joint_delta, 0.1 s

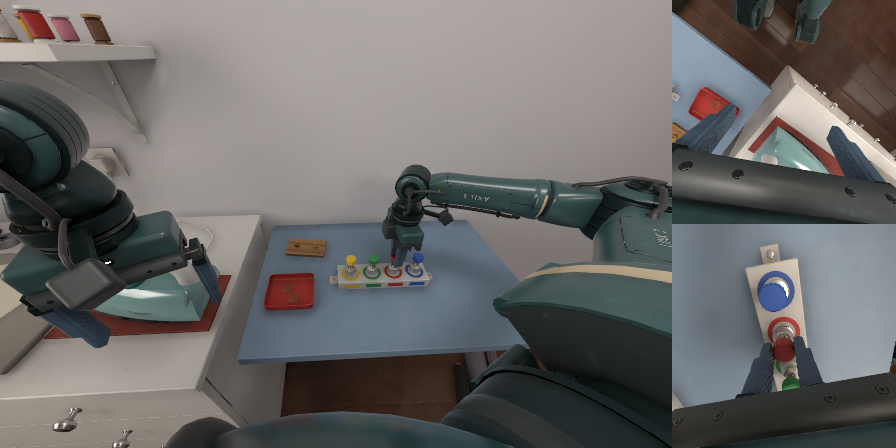R joints 78 78 -84 113 -95 86 148, 387 -370 83, 0 0 -100, -93 38 0, 24. L joints 104 30 -80 117 -72 99 -91, 343 74 247, 0 0 -100, 0 100 0, 110. Torso joints 357. Base. Camera 105 -41 498, 70 -38 -61, -48 -88 0

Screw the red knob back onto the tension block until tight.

R498501502500500500536492 B500500500
